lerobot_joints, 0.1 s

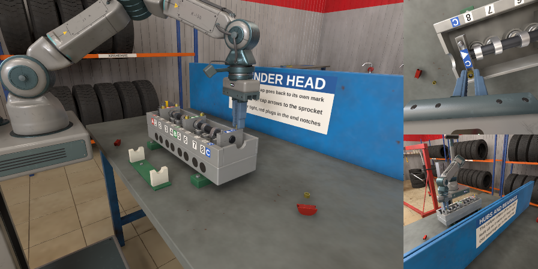R joints 14 52 -49 80 41 66 124, 511 -401 968, 1 0 -100, 21 98 0, 12. Torso joints 544. Base. Camera 78 -841 1156, 54 77 -34, 82 -57 -1
{"j1.pos": 13.6, "j2.pos": 52.5, "j3.pos": -49.0, "j4.pos": 79.7, "j5.pos": 41.3, "j6.pos": 65.9, "j7.pos": 123.8, "grip.pos": 11, "t1.pos": 543.9, "forward.pos": 0.0, "left.pos": 0.0, "turn_left.pos": 0.0}

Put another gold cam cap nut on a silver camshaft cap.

{"j1.pos": 13.6, "j2.pos": 52.7, "j3.pos": -49.1, "j4.pos": 79.4, "j5.pos": 41.0, "j6.pos": 66.4, "j7.pos": 124.1, "grip.pos": 20, "t1.pos": 543.8, "forward.pos": 0.0, "left.pos": 0.0, "turn_left.pos": 0.0}
